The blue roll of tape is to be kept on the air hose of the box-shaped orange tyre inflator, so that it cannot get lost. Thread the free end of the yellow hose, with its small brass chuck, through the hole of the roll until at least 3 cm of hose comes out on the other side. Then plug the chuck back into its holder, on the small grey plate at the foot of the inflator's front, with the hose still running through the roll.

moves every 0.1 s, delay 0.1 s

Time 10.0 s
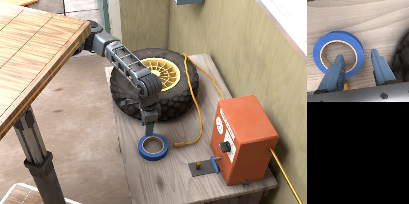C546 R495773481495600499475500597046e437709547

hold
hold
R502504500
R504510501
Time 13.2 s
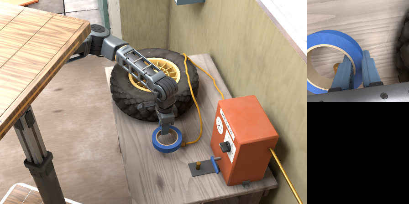C546 R514779484500600500475500597019e444710542

R527502503501500496500
R515500501500500497500
hold
R501498499
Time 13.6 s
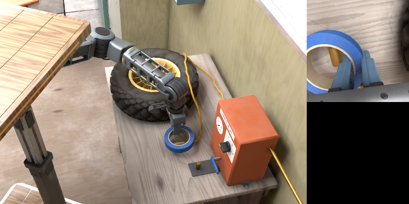C546 R524780485505600501475500597019e449710538

hold
hold
R501502500
R503507500
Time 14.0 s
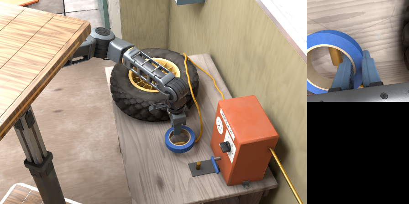C546 R524780485505600501475500597019e449710538

R505511500
R506511501
R505510501
R503507501500500500512
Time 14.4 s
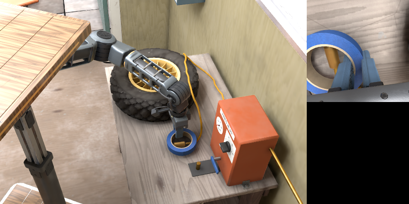C546 R527785485505600501475500597019e450713536

R501503500
hold
hold
hold
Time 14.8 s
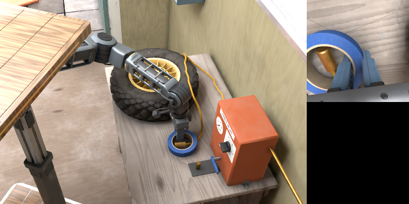C546 R527787485505600501475500597025e451714535

hold
hold
hold
R500493499
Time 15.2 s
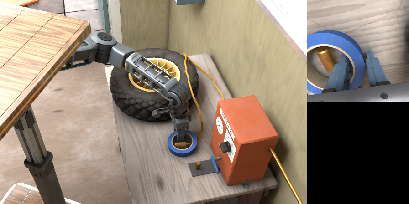C546 R527787485505600501475500597031e451714535

R500486499e502490502
R500476499500500501500
R499471498499500503500
R500478494497498507500
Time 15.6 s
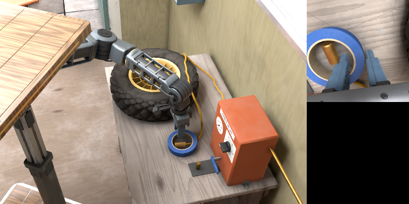C546 R527780485504600501475500597031e451711535

R501490489494496512500
R502498488493496514500
R502499488493496515500
R501499487494496515500
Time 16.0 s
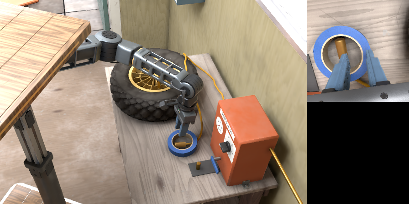C546 R528777481487599493470503595031e457709531

R501499487494496514500
R501498488494497513500
R501498490494497511500
R501499493496498508500
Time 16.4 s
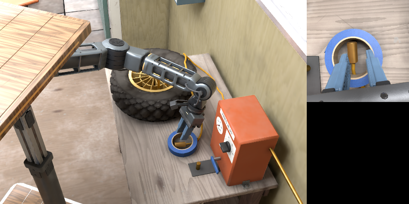C546 R529777476467593483464505593031e464711521

R501499496498499505500
R500498497499499502500
hold
R499498500500500500500
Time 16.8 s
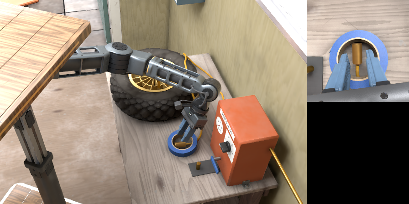C546 R529777474461590479462505592031e467712516

hold
R499499500
R499501499500500501500
R498503498499501503500
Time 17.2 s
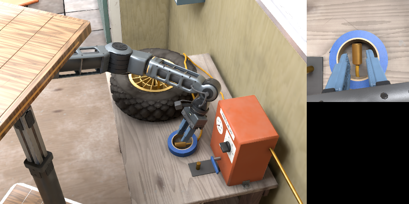C546 R529777474461590479462505592031e467712516

R497506496498502505500
R497509496498501506500e507503486
R496511496498501504500e505503490
R497510498
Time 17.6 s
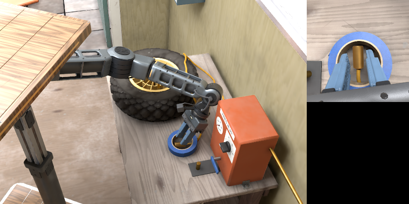C546 R528781473454586477463505593031e469713511

R497510498
R496510498
R496509498
R497507499
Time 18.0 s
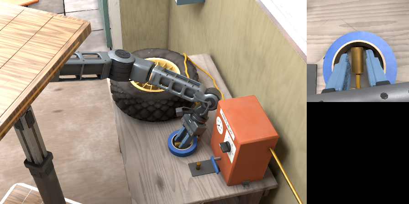C546 R527786472454585477464505593031e469716510

R499503499
R499500499
hold
hold
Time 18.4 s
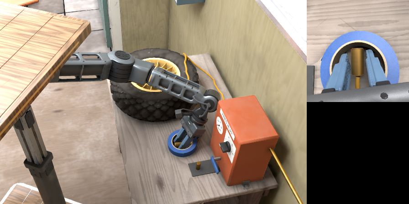C546 R526787472454586477464505593031e469717510

hold
hold
hold
hold
